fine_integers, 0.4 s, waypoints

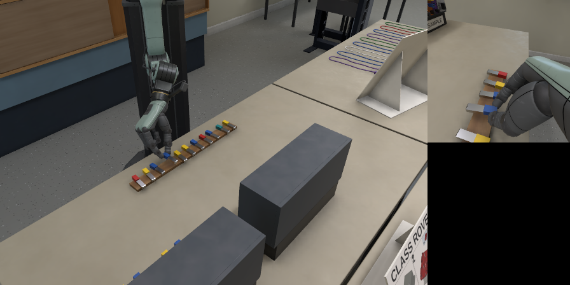R 584 22 44, 40 29 -87, 59 -81 0, 0, tips 20 43 148, 22 70 150, 8 52 82, -14 49 72. Base. Camera 1484 89 754, -79 9 -60, 11 99 0
58386,2187,4439,-27553,-8952,-7302,0,1990,4253,14808,2235,6957,15010,782,5219,8174,-1369,4883,7250,0,0,0

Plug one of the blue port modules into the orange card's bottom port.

62916,7418,7593,-27607,-8830,-7338,0,2180,5854,14300,2436,5308,14368,785,5232,7740,-1370,5039,6841,11,0,4
